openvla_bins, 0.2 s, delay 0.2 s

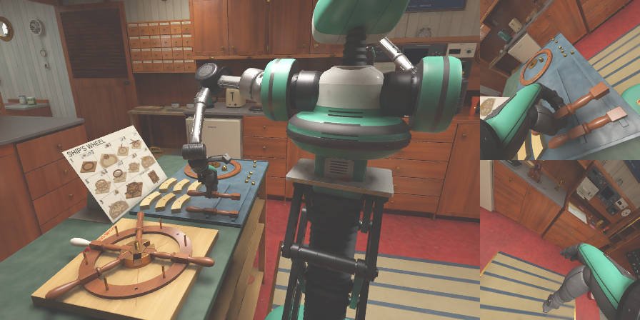R 551 -388 1315, 2 94 33, 43 -31 85, 96, tips 15 -12 123, 21 106 124, 4 106 125, -13 107 122, -28 104 102. L -108 124 1060, 2 94 33, -18 33 -93, 14, tips 15 -33 124, 23 -62 126, 6 -63 125, -10 -41 57, -22 -42 52. Base. Camera 558, -2 -94 -34

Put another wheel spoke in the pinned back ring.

128 128 128 128 128 128 255 128 128 128 128 128 128 128 128 128 128 128 128 128 128 128 114 138 89 127 81 110 1 128 128 128 128 128 128 128 128 128 128 128 128 128 128 128 128 128 128
